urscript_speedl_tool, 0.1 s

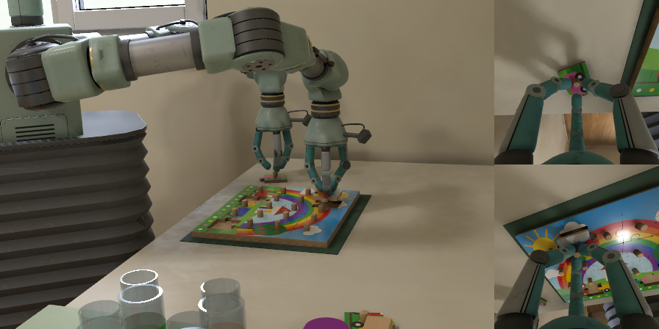R 150 386 1321, 0 100 0, -93 0 -37, 7, tips 0 -11 146, 10 5 147, -10 5 147. L 50 399 1583, 0 100 0, 14 0 -99, 21, tips 0 19 147, 16 -9 147, -16 -9 146. Base. Camera 439, -1 24 97, 100 5 0

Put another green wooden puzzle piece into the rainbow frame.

speedl(in_tool([-0.002, -0.003, 0.033, 0.00, 0.00, 0.00]), a=5) # right
rq_move(255) # right
set_thumb([0.000, 0.000, 0.000]) # right
set_index([0.000, 0.000, 0.000]) # right
set_middle([0.000, 0.000, 0.000]) # right
speedl(in_tool([-0.002, -0.002, 0.021, 0.00, 0.00, 0.00]), a=5) # left
rq_move(235) # left
set_thumb([0.000, -0.010, 0.000]) # left
set_index([0.000, 0.000, 0.000]) # left
set_middle([0.000, 0.000, 0.000]) # left
set_base([0.000, 0.000, 0.00])
